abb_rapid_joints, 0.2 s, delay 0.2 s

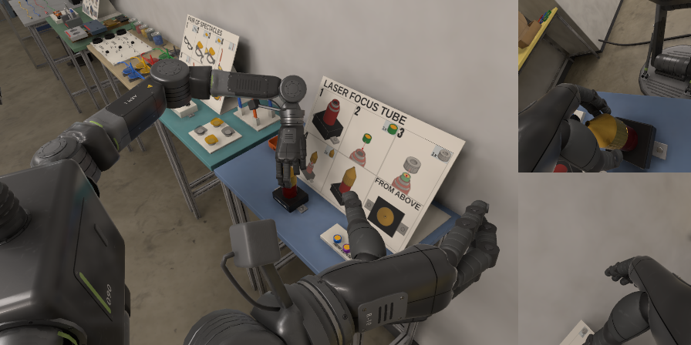R joints 63 61 -22 131 -129 67 -58, 470 -211 472, 59 79 -18, 80 -59 6, 96, tips 15 -12 123, 21 106 124, 4 106 125, -13 107 122, -28 104 102. L joints 95 48 -106 69 134 -84 -103, 476 282 97, 0 -1 -100, 46 89 -1, 50, tips 15 -14 125, 24 -79 126, 7 -79 126, -10 -40 66, -22 -39 60. Torso joints 324. Base. Camera 297 -415 756, 11 74 -66, 95 -27 -14
T_ROB_R: MoveAbsJ [63.0,61.3,-21.6,130.5,-129.0,67.3,-58.0], vmax, fine, tool0;
T_ROB_R: g_MoveTo 96.0;
T_ROB_R: Set_thumb [15.0,-12.0,123.1];
T_ROB_R: Set_index [21.1,105.6,124.2];
T_ROB_R: Set_middle [4.0,106.3,125.3];
T_ROB_R: Set_ring [-12.5,106.7,121.6];
T_ROB_R: Set_little [-28.1,104.4,102.2];
T_ROB_L: MoveAbsJ [94.5,47.8,-106.1,69.0,134.3,-84.5,-102.9], vmax, fine, tool0;
T_ROB_L: g_MoveTo 50.3;
T_ROB_L: Set_thumb [14.9,-14.0,124.6];
T_ROB_L: Set_index [24.1,-79.2,125.5];
T_ROB_L: Set_middle [6.6,-79.5,125.7];
T_ROB_L: Set_ring [-10.0,-40.2,65.7];
T_ROB_L: Set_little [-21.5,-39.3,59.6];
Set_torso [323.9];
Set_base [0.0,0.0,0.0];

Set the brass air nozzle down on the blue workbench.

T_ROB_R: MoveAbsJ [62.6,61.5,-21.5,130.7,-129.1,67.1,-57.9], vmax, fine, tool0;
T_ROB_R: Set_thumb [14.9,-12.0,123.1];
T_ROB_L: MoveAbsJ [94.7,33.2,-109.1,58.6,122.5,-107.5,-144.9], vmax, fine, tool0;
T_ROB_L: g_MoveTo 50.4;
T_ROB_L: Set_thumb [15.1,-14.1,124.6];
T_ROB_L: Set_index [24.2,-79.3,125.6];
T_ROB_L: Set_middle [6.6,-79.6,125.7];
T_ROB_L: Set_little [-21.3,-39.4,59.7];
Set_torso [325.2];
